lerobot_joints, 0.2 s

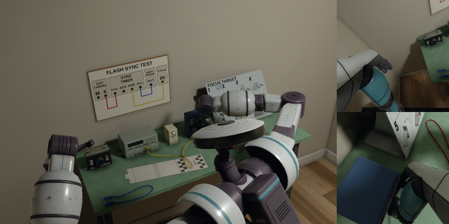R joints 136 78 -103 115 -104 85 -24, 687 -460 35, 43 38 -82, -28 -80 -52, 0, tips 23 43 133, 28 68 136, 9 56 78. L joints 111 79 -34 120 85 -98 37, 591 424 326, 0 0 -100, -100 0 0, 119, tips 22 14 152, 30 -130 154, 6 -130 154. Torso joints 291. Base. Camera -387 816 1162, 62 -61 -50, -72 -69 -6
{"right_j1.pos": 136.4, "right_j2.pos": 78.2, "right_j3.pos": -103.0, "right_j4.pos": 114.7, "right_j5.pos": -103.6, "right_j6.pos": 84.9, "right_j7.pos": -24.1, "right_grip.pos": 0, "right_thumb_x.pos": 23.4, "right_thumb_y.pos": 43.3, "right_thumb_z.pos": 133.1, "right_index_x.pos": 27.7, "right_index_y.pos": 68.5, "right_index_z.pos": 135.9, "right_middle_x.pos": 8.8, "right_middle_y.pos": 56.3, "right_middle_z.pos": 78.0, "left_j1.pos": 110.5, "left_j2.pos": 79.0, "left_j3.pos": -34.4, "left_j4.pos": 120.4, "left_j5.pos": 84.5, "left_j6.pos": -97.8, "left_j7.pos": 36.5, "left_grip.pos": 100, "left_thumb_x.pos": 21.5, "left_thumb_y.pos": 13.7, "left_thumb_z.pos": 151.9, "left_index_x.pos": 29.9, "left_index_y.pos": -129.7, "left_index_z.pos": 153.6, "left_middle_x.pos": 5.8, "left_middle_y.pos": -130.2, "left_middle_z.pos": 154.5, "t1.pos": 291.5, "forward.pos": 0.0, "left.pos": 0.0, "turn_left.pos": 0.0}

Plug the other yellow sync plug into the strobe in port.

{"right_j1.pos": 136.5, "right_j2.pos": 78.3, "right_j3.pos": -102.9, "right_j4.pos": 114.8, "right_j5.pos": -103.5, "right_j6.pos": 85.0, "right_j7.pos": -24.4, "right_grip.pos": 0, "right_thumb_x.pos": 23.4, "right_thumb_y.pos": 42.7, "right_thumb_z.pos": 132.9, "right_index_x.pos": 27.8, "right_index_y.pos": 68.9, "right_index_z.pos": 135.6, "right_middle_x.pos": 8.9, "right_middle_y.pos": 56.3, "right_middle_z.pos": 78.1, "left_j1.pos": 110.5, "left_j2.pos": 79.0, "left_j3.pos": -34.4, "left_j4.pos": 120.4, "left_j5.pos": 84.5, "left_j6.pos": -97.8, "left_j7.pos": 36.5, "left_grip.pos": 100, "left_thumb_x.pos": 21.5, "left_thumb_y.pos": 13.7, "left_thumb_z.pos": 151.9, "left_index_x.pos": 29.9, "left_index_y.pos": -129.7, "left_index_z.pos": 153.6, "left_middle_x.pos": 5.8, "left_middle_y.pos": -130.2, "left_middle_z.pos": 154.5, "t1.pos": 291.4, "forward.pos": 0.1, "left.pos": 0.0, "turn_left.pos": 0.0}
